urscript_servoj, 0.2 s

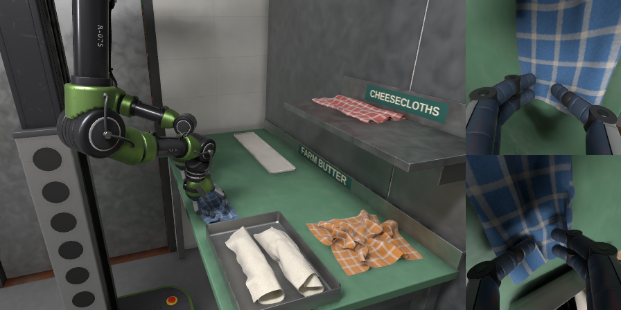R joints -35 -19 91 6 -82 34, 314 -88 825, 48 0 -87, 87 0 48, 20, tips 0 -19 145, 12 18 147, -12 18 147. L joints -22 -23 94 4 -82 21, 314 143 826, 48 0 -88, -88 0 -48, 19, tips 0 18 146, 12 -18 146, -12 -18 147. Torso joints 818. Base. Camera 96 -946 1393, 28 88 -39, 95 -31 -1
servoj([-0.6167, -0.3281, 1.5952, 0.1114, -1.4252, 0.5931]) # right
rq_move(215) # right
set_thumb([0.000, -0.019, 0.145]) # right
set_index([0.012, 0.018, 0.147]) # right
set_middle([-0.012, 0.018, 0.147]) # right
servoj([-0.3917, -0.3942, 1.6446, 0.0755, -1.4303, 0.3722]) # left
rq_move(217) # left
set_thumb([0.000, 0.018, 0.146]) # left
set_index([0.012, -0.018, 0.146]) # left
set_middle([-0.012, -0.018, 0.147]) # left
set_torso([0.818])
set_base([0.000, 0.000, 0.0000])

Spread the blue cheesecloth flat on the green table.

servoj([-0.6792, -0.3728, 1.6255, 0.1259, -1.4158, 0.6518]) # right
rq_move(205) # right
set_thumb([0.000, -0.023, 0.146]) # right
servoj([-0.4304, -0.4436, 1.6707, 0.0901, -1.4124, 0.4062]) # left
rq_move(199) # left
set_thumb([0.000, 0.027, 0.148]) # left
set_base([0.000, 0.000, -0.0001])
